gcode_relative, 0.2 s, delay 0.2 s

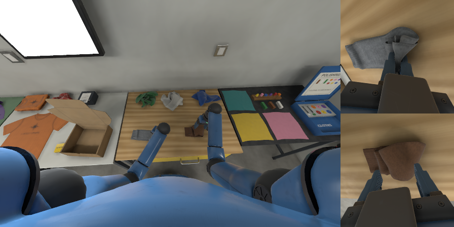R 495 -224 881, -1 17 -98, 6 -98 -17, 68. L 446 115 832, 20 35 -92, -46 -79 -40, 13. Base. Head 0 56. Camera 101 0 1642, 56 0 -83, 0 -100 0

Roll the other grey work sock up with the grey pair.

T2 G91 G1 X1.4 Y4.1 Z9.0 A-6.6 B3.1 C0.2 S7.0
